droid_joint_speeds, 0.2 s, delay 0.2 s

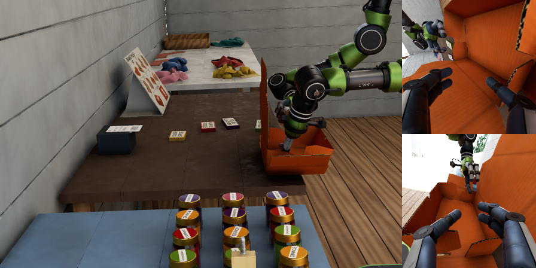R joints 10 7 61 54 -111 -50, 448 -60 890, 23 96 -14, 90 -16 41, 29, tips 0 -23 145, 12 24 146, -12 24 146. L joints 9 -2 92 21 -78 -100, 493 125 894, 18 -85 -50, 18 52 -83, 61, tips 0 40 145, 12 -38 147, -12 -38 147. Torso joints 738. Base. Camera 656 1639 1326, 5 -96 -27, -100 -4 -5

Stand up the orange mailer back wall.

[0.00, 0.36, -0.74, 0.01, 0.09, -0.03, 0.71, 0.000, -0.005, 0.002, 0.000, 0.000, 0.000, 0.000, 0.000, 0.000, 0.00, 0.00, 0.00, 0.00, 0.00, 0.00, 0.46, 0.000, 0.000, 0.000, 0.000, 0.000, 0.000, 0.000, 0.000, 0.000, 0.000, 0.000, 0.000, 0.00]
